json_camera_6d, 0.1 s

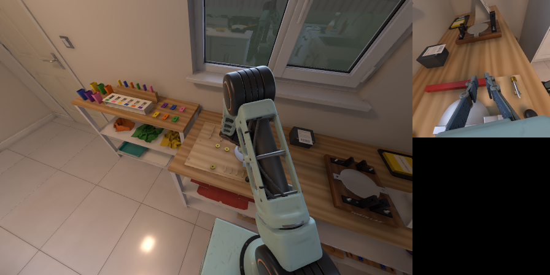R 324 110 742, 80 49 35, -17 74 -65, 21. Base. Camera 730, 0 -66 -75
{"arm": {"position": [0.324, 0.110, 0.742], "rotation": [0.582, -0.460, -0.670, -0.168, 0.738, -0.653], "gripper": 0.021}, "base": [0.000, 0.000, 0.000]}

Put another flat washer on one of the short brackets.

{"arm": {"position": [0.276, 0.093, 0.761], "rotation": [0.591, -0.518, -0.619, -0.038, 0.748, -0.662], "gripper": 0.021}, "base": [0.000, 0.000, 0.000]}
